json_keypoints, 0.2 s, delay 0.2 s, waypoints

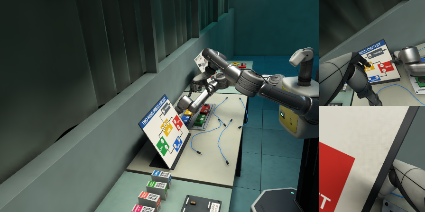R 815 -258 4, 12 29 -95, 95 -31 2, 12, tips 16 31 122, 18 71 123, 7 47 81, -11 43 72. L 617 -116 309, 0 0 -100, -100 0 0, 73, tips 9 10 133, 17 -111 135, 7 -47 80, -11 -44 71. Base. Camera 843 1381 899, 1 -92 -40, -100 2 -8
{"right": {"points": [801.3, -293.0, 118.0, 800.1, -253.2, 3.7, 830.5, -263.0, 4.4], "thumb": [16.4, 30.8, 122.3], "index": [18.0, 71.0, 123.4], "middle": [6.7, 46.9, 80.7], "ring": [-10.8, 43.4, 71.8]}, "left": {"points": [617.4, -116.7, 428.5, 570.8, -116.5, 308.6, 663.6, -116.4, 308.5], "thumb": [8.7, 10.1, 133.0], "index": [16.7, -110.7, 134.8], "middle": [6.8, -47.0, 80.3], "ring": [-11.2, -43.8, 71.1]}, "base": [0.0, 0.0, 0.000]}

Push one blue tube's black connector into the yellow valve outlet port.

{"right": {"points": [801.3, -292.9, 116.4, 803.6, -254.3, 2.1, 827.0, -261.8, 2.7], "thumb": [17.5, 36.1, 122.1], "index": [19.0, 66.0, 123.5], "middle": [6.6, 46.8, 79.9], "ring": [-10.9, 43.4, 71.4]}, "left": {"points": [617.8, -116.2, 428.3, 571.0, -116.0, 308.3, 664.3, -116.0, 308.2], "thumb": [8.8, 9.9, 133.1], "index": [16.6, -112.5, 134.8], "middle": [6.8, -46.7, 80.4], "ring": [-11.1, -43.8, 71.0]}}
